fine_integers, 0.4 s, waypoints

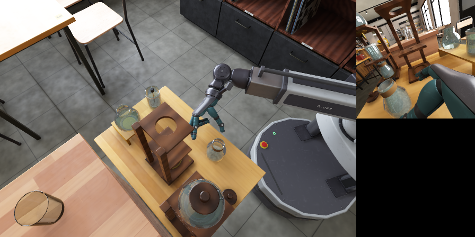R 633 -135 61, 0 85 -52, 100 0 -1, 93, tips 15 -9 122, 24 102 120, 6 103 123, -9 31 78, -18 32 70. Base. Camera 817 157 789, -11 -46 -88, -96 27 -2
63337,-13456,6123,-16046,-15970,-8924,9310,1509,-879,12235,2375,10234,11953,636,10281,12314,-852,3139,7813,-1807,3200,7003,0,0,0

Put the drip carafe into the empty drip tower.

62092,-12096,4970,-15444,-15464,-9362,9310,1515,-873,12239,2378,10215,12024,631,10303,12311,-853,3128,7761,-1782,3205,7087,-16,13,0
